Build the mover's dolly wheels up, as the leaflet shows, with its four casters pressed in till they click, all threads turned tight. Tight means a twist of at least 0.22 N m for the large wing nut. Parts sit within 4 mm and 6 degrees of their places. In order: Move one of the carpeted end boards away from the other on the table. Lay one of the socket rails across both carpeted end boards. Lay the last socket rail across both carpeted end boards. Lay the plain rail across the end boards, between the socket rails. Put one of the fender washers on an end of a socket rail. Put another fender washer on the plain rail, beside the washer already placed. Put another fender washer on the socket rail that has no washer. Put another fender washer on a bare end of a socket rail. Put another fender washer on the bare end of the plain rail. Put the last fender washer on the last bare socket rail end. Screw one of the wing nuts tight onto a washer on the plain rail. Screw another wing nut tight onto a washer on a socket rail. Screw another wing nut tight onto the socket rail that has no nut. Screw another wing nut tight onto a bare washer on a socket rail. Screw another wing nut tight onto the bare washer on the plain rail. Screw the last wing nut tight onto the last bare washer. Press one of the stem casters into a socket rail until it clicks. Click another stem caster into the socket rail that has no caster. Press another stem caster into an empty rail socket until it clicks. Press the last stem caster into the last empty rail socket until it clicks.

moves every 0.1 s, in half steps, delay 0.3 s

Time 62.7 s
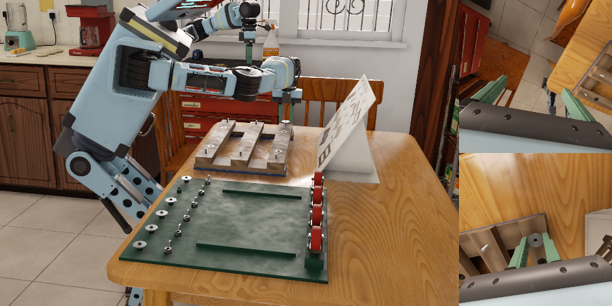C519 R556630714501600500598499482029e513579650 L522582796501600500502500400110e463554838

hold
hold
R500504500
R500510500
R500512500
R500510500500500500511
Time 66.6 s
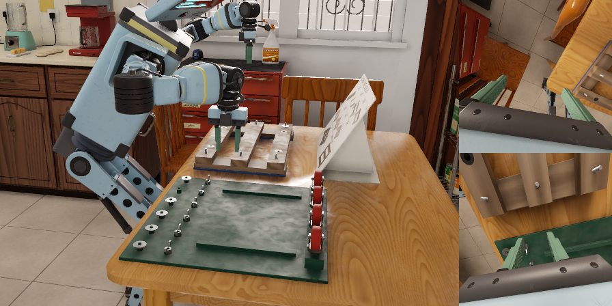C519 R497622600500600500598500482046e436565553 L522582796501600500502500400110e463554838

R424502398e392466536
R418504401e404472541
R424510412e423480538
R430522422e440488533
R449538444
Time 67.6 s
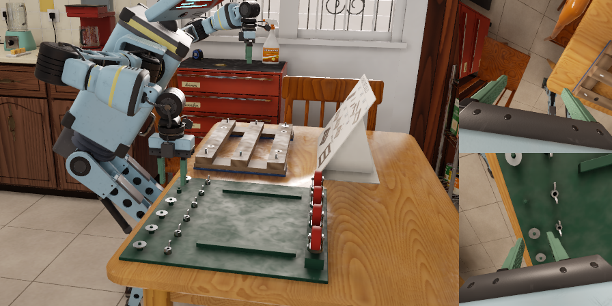C519 R462630554500600500598500482046e390551566 L522582797501600500502500400110e463554838

hold
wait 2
R500506500
R500514500
R500522500
R500528500e508510493
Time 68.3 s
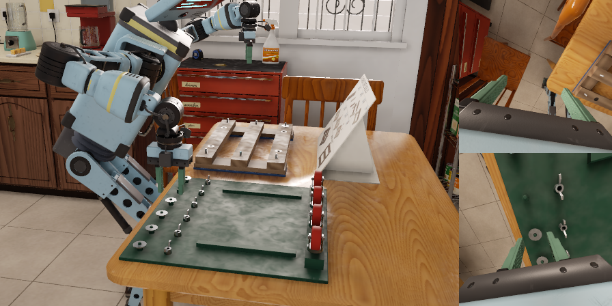C519 R461634554500600500598500482046e391551566 L522582796501600500502500400110e463554838

R499524498e504512495
R499518498
hold
hold
hold
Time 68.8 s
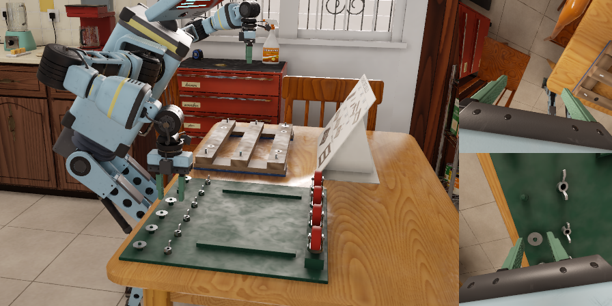C519 R461640553500600500598500482046e392553564 L522582796501600500502500400110e463554838

R500500500501500502477
hold
hold
hold
hold
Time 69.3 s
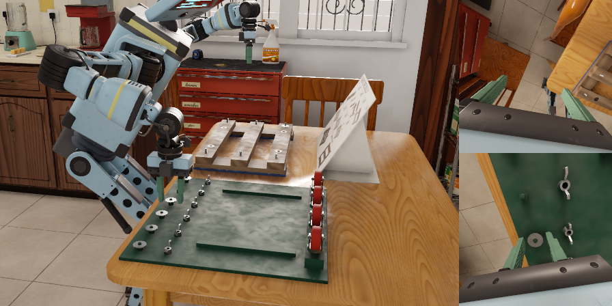C519 R461641553499600500598501482035e393553564 L522582797501600500502500400110e463554838

R500500500500500500493
R500500500500500500504
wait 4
R500488500
R500474500
R504456503
R509440504
R524430514e498496501
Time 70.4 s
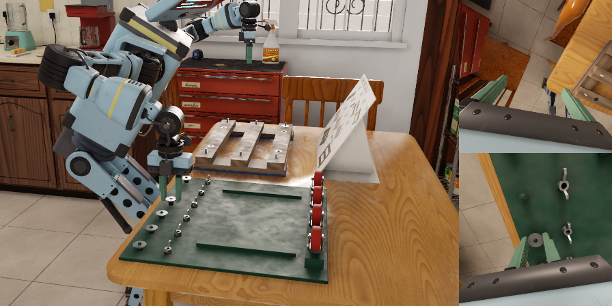C519 R461639553499600500598501482029e392553564 L522582796501600500502500400110e463554838

R540432528
R559448550
R570470569
R578488587
R577498599e589532463
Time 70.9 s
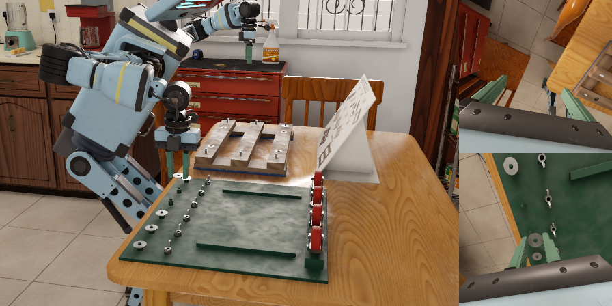C519 R468623558499600500598501482029e392551565 L522582796501600500502500400110e463554838

R574500605
R569500608
R563502614
R559500616
R555500616
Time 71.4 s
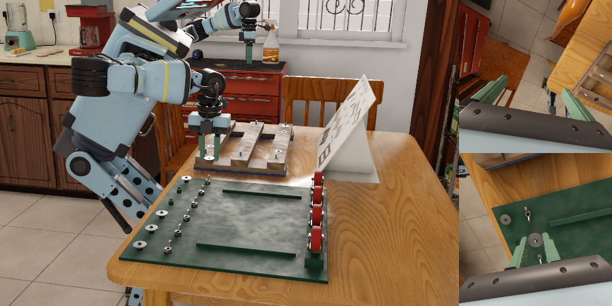C519 R488620583499600500598501482029e414557556 L522582796501600500502500400110e463554838

R551502618501500497500
R548502620e640546535
R544500622
R541498624
R538500623
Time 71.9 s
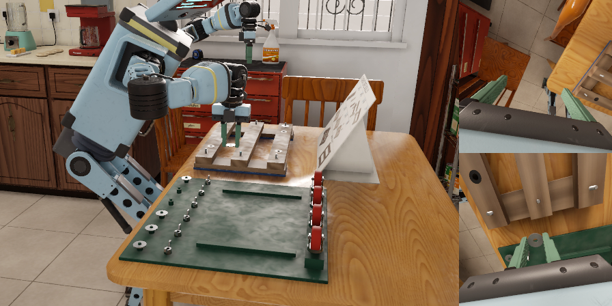C519 R503621614500600500598500482029e449570555 L522582796501600500502500400110e463554838

R534500625
R533500626e609514595
R531500627e599492601
R528500626e587484609
R528500626e574490610
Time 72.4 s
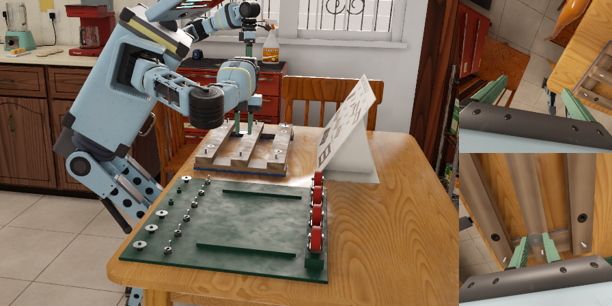C519 R513620647500600500598500482029e485580573 L522582796501600500502500400110e463554838

R526500627
R525500628
R524500626
R523500624
R522500620
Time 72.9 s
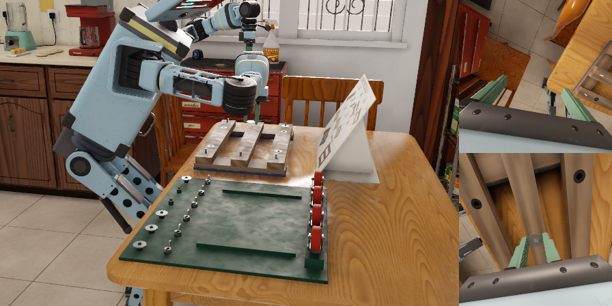C519 R521621681500600499598500482029e507578603 L522582796500600500502500400110e463554838

R519500606
R516500587
R512500560e500488559
R508500535
R505500513501500502500
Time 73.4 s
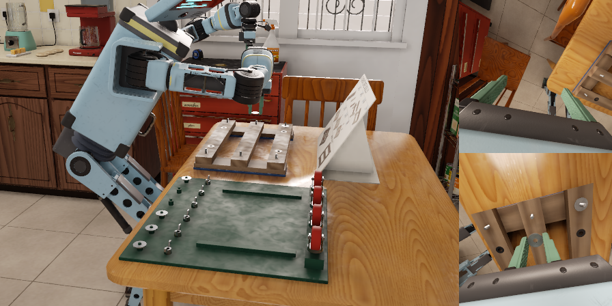C519 R526621712500600499598499482029e514578635 L522582797501600500502500400110e463554838

hold
hold
R500500500
hold
hold
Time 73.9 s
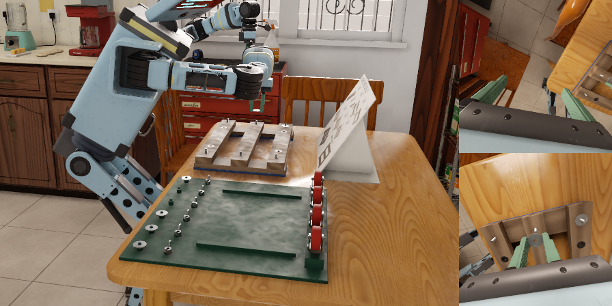C519 R528621719500600500598500482029e514576644 L522582796501600500502500400110e463554838

hold
R502512499
R502526499
R499538498
R499544498
R499534498
R500520500
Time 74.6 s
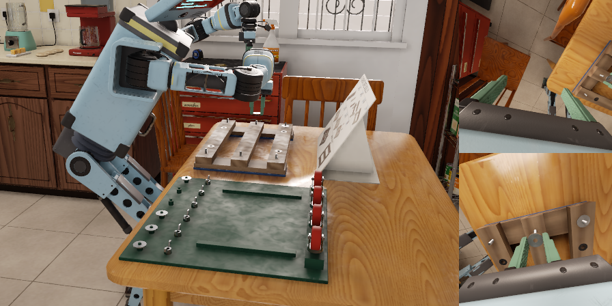C519 R528624719500600500598500482029e514577644 L522582796501600500502500400110e463554838

R500510500
R500508500
R500506500
hold
hold
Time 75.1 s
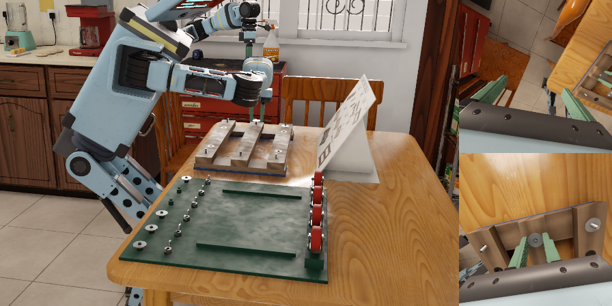C519 R528631719500600500598500482029e514582643 L522582797501600500502500400110e463554838

hold
R500504500
R500508500
R500512500
R500512500500500500511
hold
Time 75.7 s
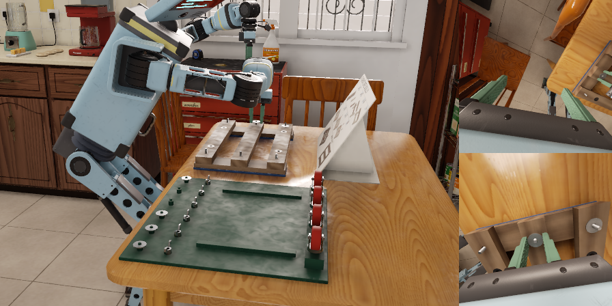C519 R528632719500600500598500482029e513582643 L522582796501600500502500400110e463554838

hold
hold
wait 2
R500490500
R500476500
R498454496
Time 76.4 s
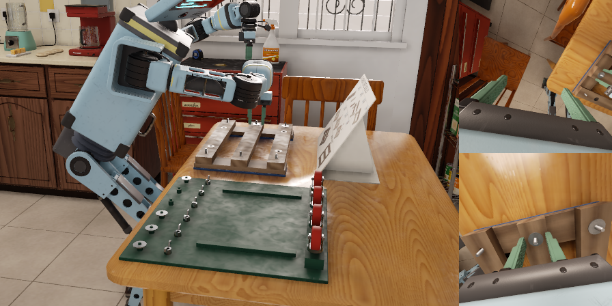C519 R528634719500600500598500482040e513583643 L522582796501600500502500400110e463554838

R495440487500498500506
R491444464e507468467
R485460435
R481478403
R478492380500500500500e490480382
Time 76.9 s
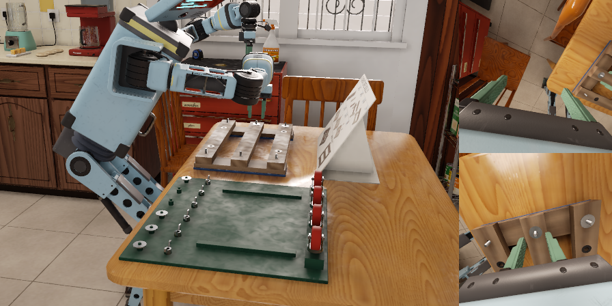C519 R527625718500600500598500483044e514579642 L522582797501600500502500400110e463554838

R474500370e479476370
R474502366e465488369
R474504366e451502369
R474504366e440502373
R474504369e428502382
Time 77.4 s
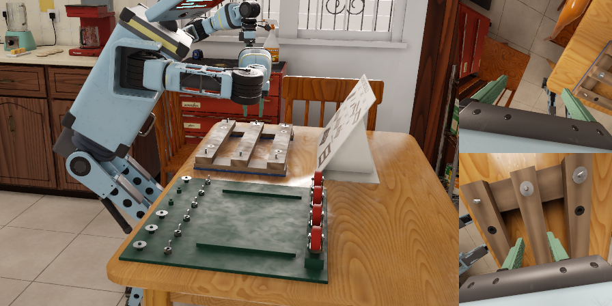C519 R522619692501600500599499483046e512574616 L522582796501600500502500400110e463554838

R473504367e414496385
R470504366e400494388
R468504367e389492397
R467504370e378488407
R465504369e369482419
